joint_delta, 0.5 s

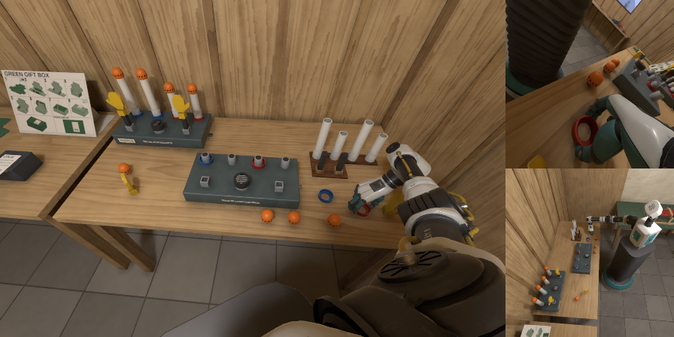R joints 19 54 37 84 -94 -120, 275 -592 16, 0 0 -100, 25 97 0, 55, tips 15 9 125, 24 77 126, 7 80 126, -10 40 66, -22 39 59. Torso joints 420. Base. Head -25 48. Camera 64 -40 721, 60 -28 -75, -42 -91 0

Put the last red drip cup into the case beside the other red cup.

R396554634612538602481t501522497i499491498m500487497r500500495l501501496 B500500500
